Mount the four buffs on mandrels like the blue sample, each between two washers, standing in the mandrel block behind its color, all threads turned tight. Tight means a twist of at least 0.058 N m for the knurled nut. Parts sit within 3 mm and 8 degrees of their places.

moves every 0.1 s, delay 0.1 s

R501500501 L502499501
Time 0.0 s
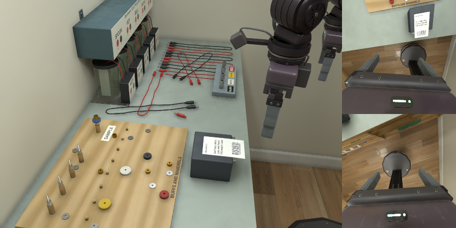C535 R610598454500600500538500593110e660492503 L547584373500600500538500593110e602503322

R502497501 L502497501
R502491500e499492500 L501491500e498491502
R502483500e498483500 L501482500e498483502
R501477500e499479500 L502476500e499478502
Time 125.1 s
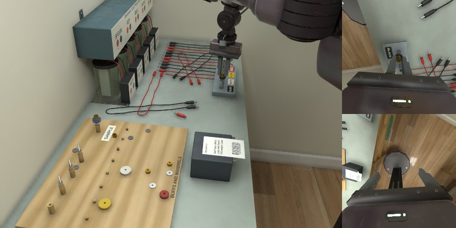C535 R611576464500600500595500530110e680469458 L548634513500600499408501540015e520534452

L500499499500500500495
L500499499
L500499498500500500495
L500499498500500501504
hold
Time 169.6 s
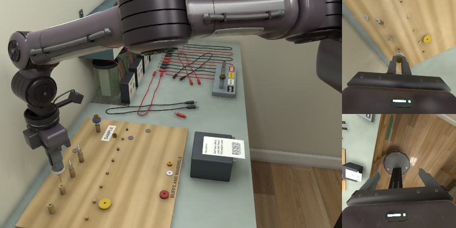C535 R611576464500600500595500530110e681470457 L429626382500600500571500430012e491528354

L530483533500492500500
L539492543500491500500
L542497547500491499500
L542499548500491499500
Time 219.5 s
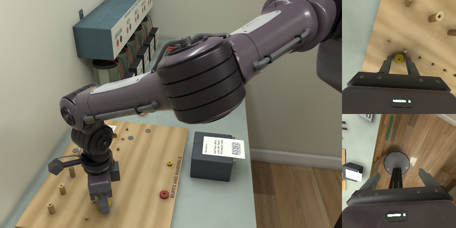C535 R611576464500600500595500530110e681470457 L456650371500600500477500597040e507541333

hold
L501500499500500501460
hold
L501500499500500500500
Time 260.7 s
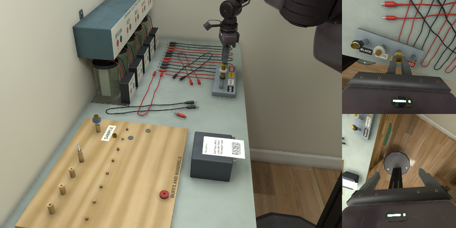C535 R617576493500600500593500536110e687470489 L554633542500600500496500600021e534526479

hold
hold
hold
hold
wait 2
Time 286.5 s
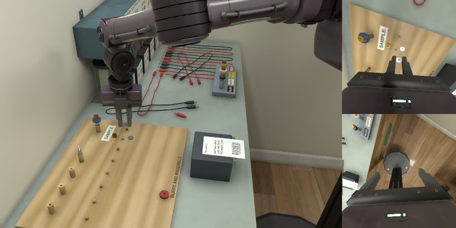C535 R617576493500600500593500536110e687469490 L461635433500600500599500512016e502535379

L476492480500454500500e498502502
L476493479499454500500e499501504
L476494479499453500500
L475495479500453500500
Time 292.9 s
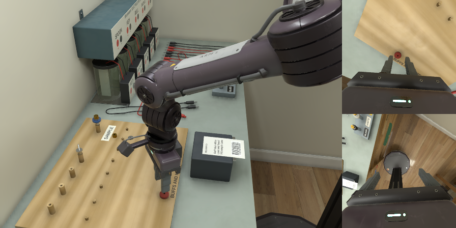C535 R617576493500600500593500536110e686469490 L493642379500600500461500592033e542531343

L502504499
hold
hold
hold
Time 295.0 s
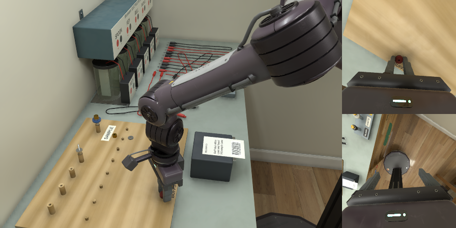C535 R617576493500600500593500536110e686469491 L494651379500600500461500592022e538533345

L501488500
L497479501
L491473505
L477473513
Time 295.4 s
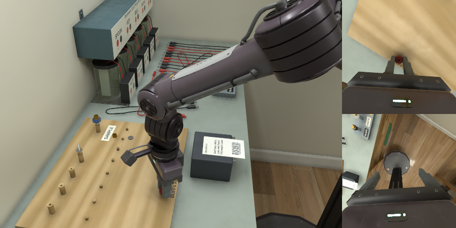C535 R617576493500600500593500536110e686469491 L493646380500600500461500592021e539530344

L463477520
L453482524e465507520
L449486526
L449488527
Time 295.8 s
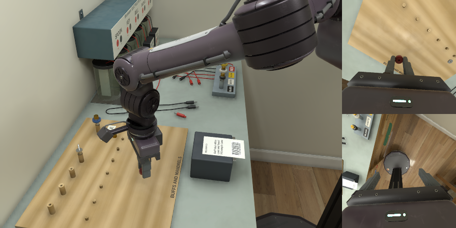C535 R617576493500600500593500536110e686469490 L477636388500600500461500592021e529530350

L450490527
L451493526
L453495525
L457497523
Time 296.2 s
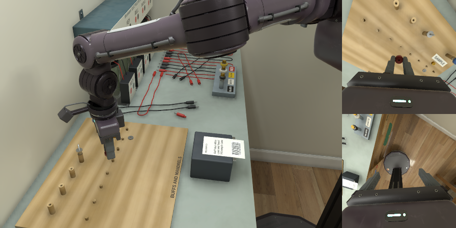C535 R617576493500600500593500536110e686469490 L454632400501600500461500592021e511532365

L463499519500499501500
L471500514
L479501510
L488503506
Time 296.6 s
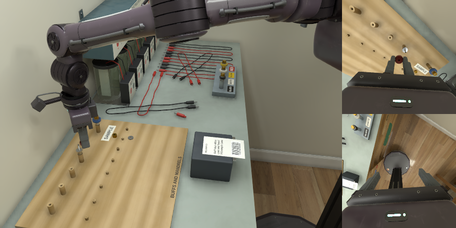C535 R617576493500600500593500536110e687469490 L437632409501600500461500592021e500534382

L494503503
L498501500
hold
hold
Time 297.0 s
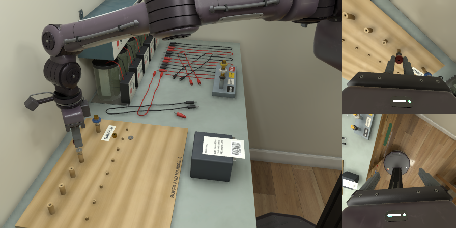C535 R617576493500600500593500536110e687469490 L433634411500600500461500592021e498535388

hold
L502500500
L502501500
L502501499
L501501499
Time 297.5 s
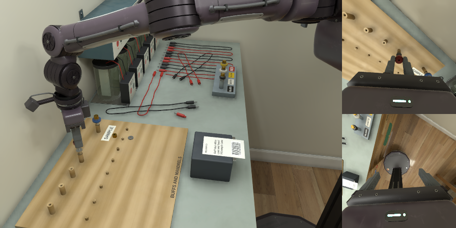C535 R617576493500600500593500536110e687469490 L433634411500600500460500592021e498535388

L501501500
L502501500
L502502499
L502504499
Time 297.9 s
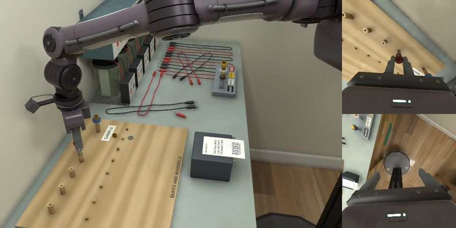C535 R617576493500600500593500536110e687469490 L433635411500600500461500592021e498535389

L501504499
L501504499
L502504499
L502505500
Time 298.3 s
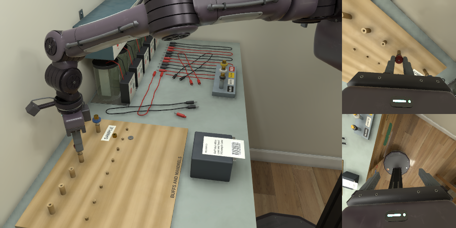C535 R617576493500600500593500536110e687469490 L433638410500600500460500592021e497536390

L502504500
L502503500
L502501500500500500512
hold
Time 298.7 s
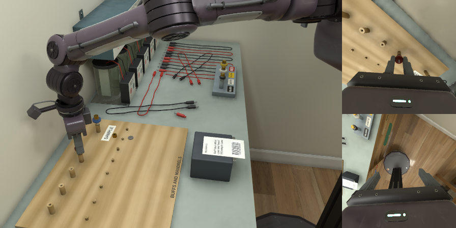C535 R617576493500600500593500536110e687469490 L433640411500600500461500592021e497536391

L501499499
hold
hold
hold
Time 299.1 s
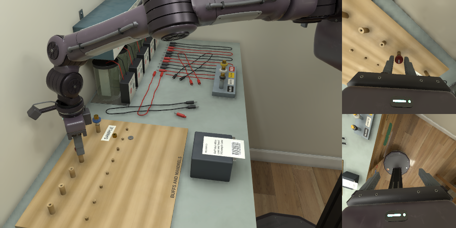C535 R617576493500600500593500536110e687469490 L433640411500600500461500592033e497536391

hold
hold
L502494499
L502488499
L503482501501501500500
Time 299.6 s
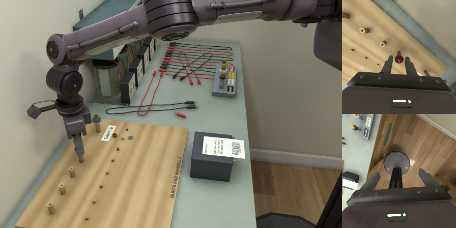C535 R617576493500600500593500536110e687469490 L433639410500600500460500592033e497536391

L506479503500503500493
L515483510500506500500
L525492518500509500500
L534502525500512500500
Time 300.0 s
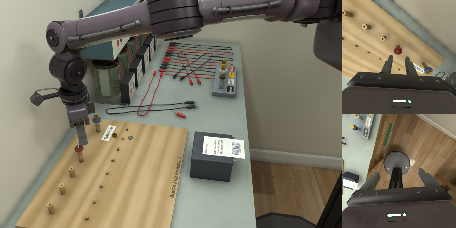C535 R617576493500600500593500536110e687469490 L437632414500600500467500594033e499534385

L540509529500514500500
L541513530500514500500e502502496
L539515529501513500500e500503501
L533515524501512500500e498503505
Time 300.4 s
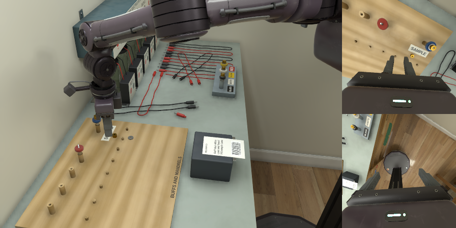C535 R617576493500600500593500536110e687469490 L454637427500600500487500599026e501534381

L527514519500510500500
L521514515500508500500
L516513511500507499500
L510509506501505500500
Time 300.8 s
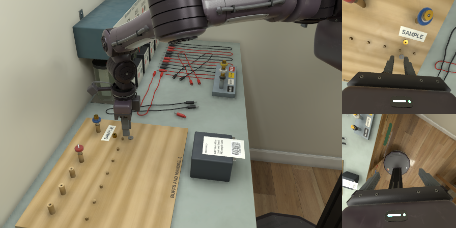C535 R617576493500600500593500536110e686469490 L464644435500600500502500600026e500535383

L505506502501502500500
L502502499500501500500
hold
hold
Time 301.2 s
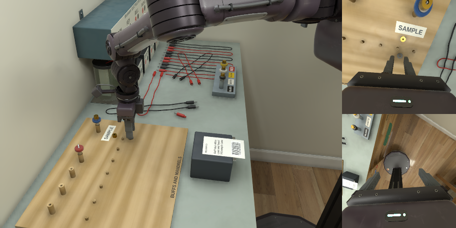C535 R617576493500600500593500536110e687469490 L466646437500600500506500600026e499535384

hold
L501503501
L501507501
L501509501
L501509500
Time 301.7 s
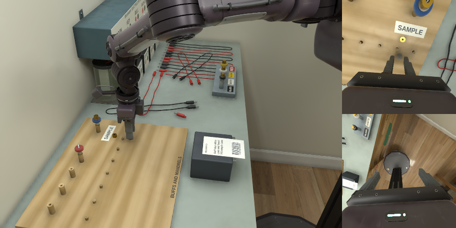C535 R617576493500600500593500536110e687469490 L466648437500600500506500600026e499535386

L501507499
L501504499
hold
L501500500
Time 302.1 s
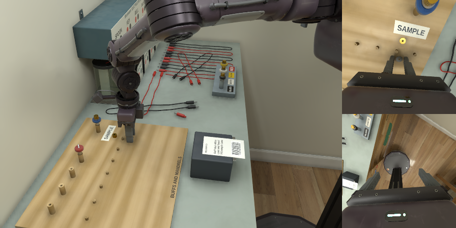C535 R617576493500600500593500536110e687469490 L465651437500600500505500600026e498536388

L501500500500500500473
hold
hold
hold
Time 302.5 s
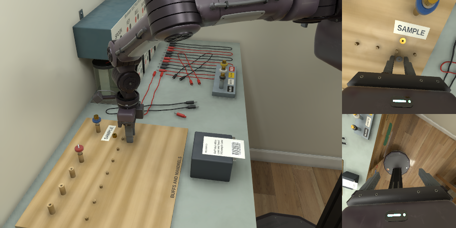C535 R617576493500600500593500536110e686469490 L465651437500600500505500600023e498536388

hold
hold
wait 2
L501494500
L501487499
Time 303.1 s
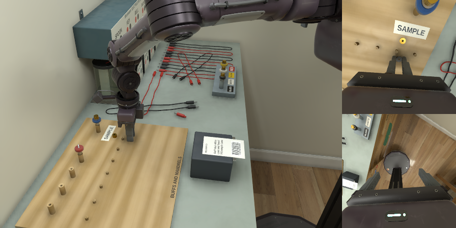C535 R617576493500600500593500536110e686469490 L465651437500600500505500600016e498536388

L500475498500498500500
L497466495500495500500
L484466485500491500500
L469472473500487500500
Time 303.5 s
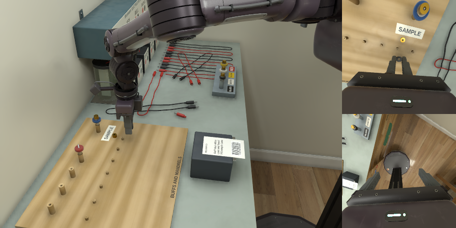C535 R617576493500600500593500536110e687469490 L464642436500600500502500600016e500534383

L460480467500484500500
L456488465500483500500
L460494467500485500500
L466497471500488501500
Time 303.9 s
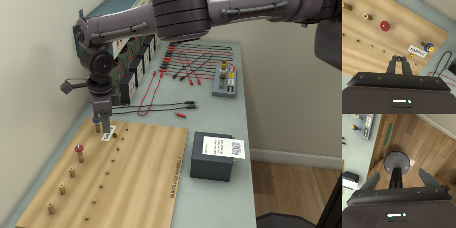C535 R617576493500600500593500536110e686469490 L448633423500600501479500598016e501534381

L473499477499490501500
L480501482499492501500
L488503489500495501500
L494503493500497500500
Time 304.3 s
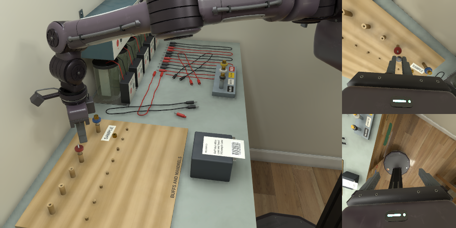C535 R617576493500600500593500536110e687469490 L435633412500600500463500593016e499535386

L498502496
L501500499
hold
hold
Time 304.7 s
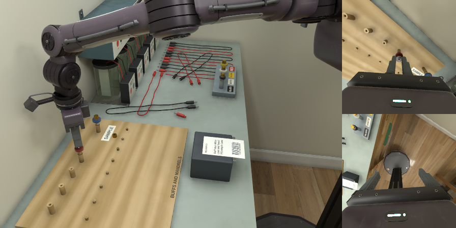C535 R617576493500600500593500536110e687469490 L433634410500600500461500592016e498535388

hold
L501500499
L501501499
L502501500
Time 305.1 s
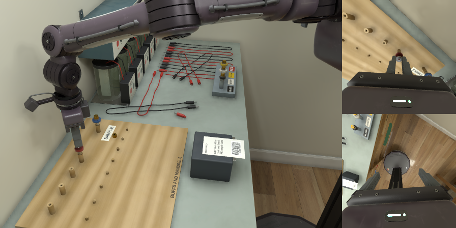C535 R617576493500600500593500536110e687469490 L433634410500600500461500592016e498535389

L502501500
L502502499
L502502499
L502503500
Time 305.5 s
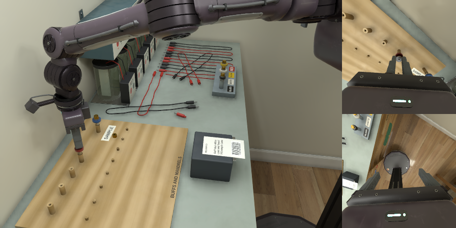C535 R617576493500600500593500536110e687469490 L433636410500600500461500592016e498535389

L502504500
L501504499
L501502499
L502501499500500500511
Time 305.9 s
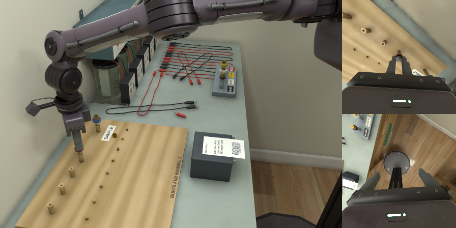C535 R617576493500600500593500536110e687469490 L433638410500600500461500592016e497536390

L502500500
hold
hold
hold
hold
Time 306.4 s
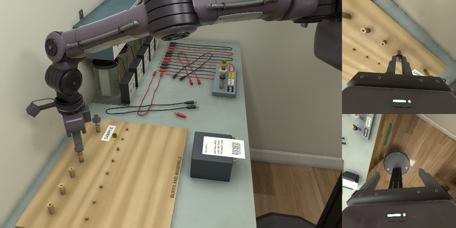C535 R617576493500600500593500536110e687469490 L433638411500600500461500592016e497536390

hold
hold
L502493499
L502487499
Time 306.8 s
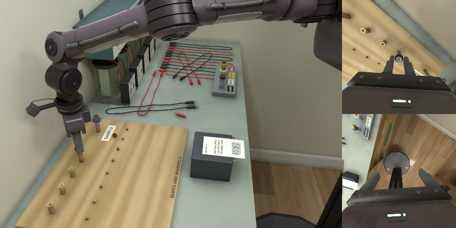C535 R617576493500600500593500536110e687469490 L433638411500600500461500592027e497536390

L503483501
L506483505500502501496
L513489516501505501500
L520498526500507500500
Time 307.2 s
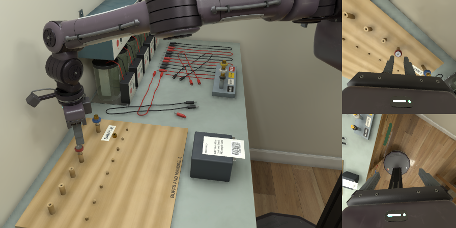C535 R617576493500600500593500536110e687469490 L435631414499600500464499593027e499534385

L527506535500509500500
L530512540500511500500
L528515537500511500500
L525516531500510500500
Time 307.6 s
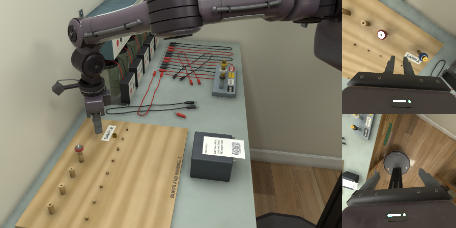C535 R617576493500600500593500536110e687469490 L445635429500600500477500597023e499534386

L519516523501507500500
L513516516501506500500
L508512508500504500500
L504508503500502500500
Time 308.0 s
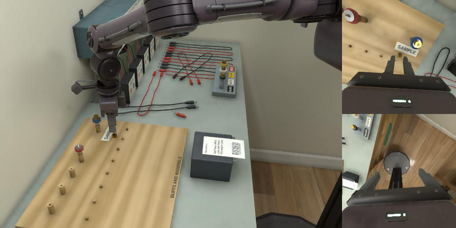C535 R617576493500600500593500536110e687469490 L452643438500600500488500599023e497536391

hold
hold
hold
hold
L501504500
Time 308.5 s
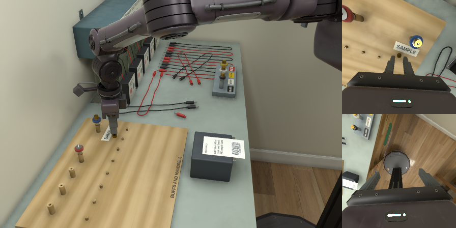C535 R617576493500600500593500536110e687469490 L453644439500600500489500599023e497536392

L500509500
L500513500
L501513499
L501509499
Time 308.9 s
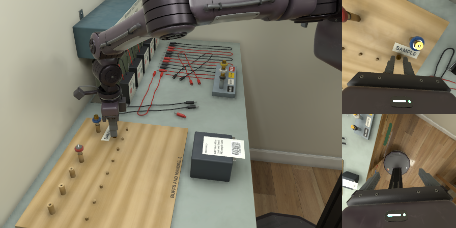C535 R617576493500600500593500536110e687469490 L452649439500600500489500599023e496538395

L502505499
hold
hold
L501500499500501500477
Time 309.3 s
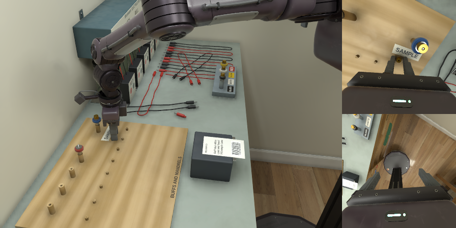C535 R617576493500600500593500536110e687469490 L452651439500600500489500599022e496538395

hold
hold
hold
L501500501501500500500
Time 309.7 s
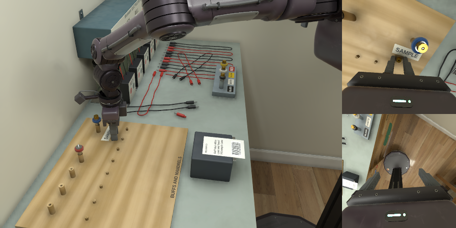C535 R617576493500600500593500536110e686469490 L452651438500600500490500599013e496538396

hold
hold
hold
L501495501
L501489501
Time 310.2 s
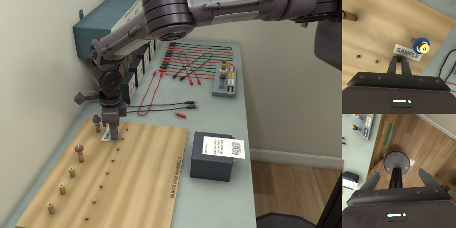C535 R617576493500600500593500536110e686469490 L452651438500600500490500599013e496538396

L500479498500498500500
L498472493500496500500
L489469481500493500500
L481471470500491500500
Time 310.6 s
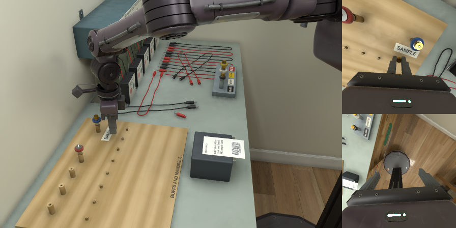C535 R617576493500600500593500536110e687469490 L451642437500600500486500599013e498535389

L476477464500490500500
L474483462500489500500
L477489465500490500500
L481494471500492500500
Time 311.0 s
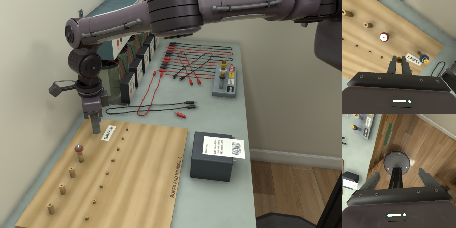C535 R617576493500600500593500536110e687469490 L441633423500600501472499596013e499534386

L485498477499494500500
L489501482499496501500
L494503489500497501500
L497504493
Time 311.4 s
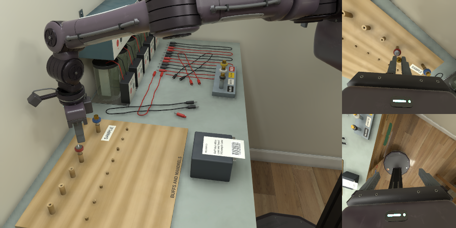C535 R617576493500600500593500536110e687469490 L434633412500600500463500593013e498534387

L500502497500499500500
hold
hold
hold
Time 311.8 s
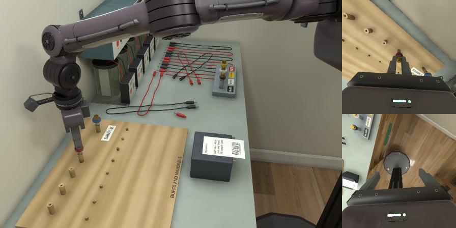C535 R617576493500600500593500536110e687469490 L432634410500600500461500592013e498535388

L502500499
L502501499
L501501500
L501501500
L502502499
